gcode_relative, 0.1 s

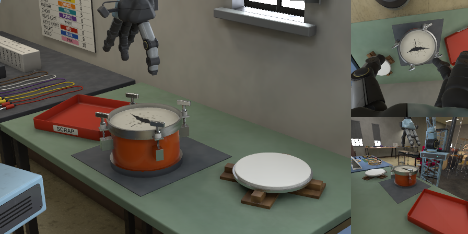R 647 -25 1127, 0 0 -100, 46 89 0, 126, tips 0 -77 176, 30 123 159, 0 73 178, -30 123 159. Camera -557 -877 1555, 79 49 -37, 52 -86 -3

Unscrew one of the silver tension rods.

G91 G1 X3.6 Y2.0 Z-5.1 A-0.1 B0.0 C-9.3 S112.7
M100 (thumb) 0.0 2.4 0.6
M100 (middle) 0.0 -2.7 0.5
